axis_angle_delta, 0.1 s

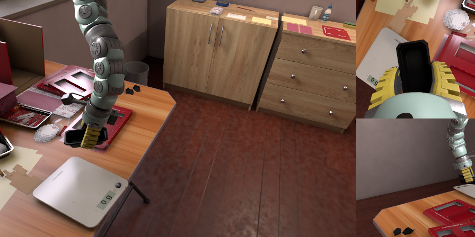R 446 142 867, 41 -8 -91, -17 -99 1, 56. Camera 489 740 1403, -39 -67 -63, -89 44 9

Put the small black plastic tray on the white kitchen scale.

position: 2.2 2.8 0.4; rotation: 0.02 -0.03 1.00 10.3; gripper: 5.4
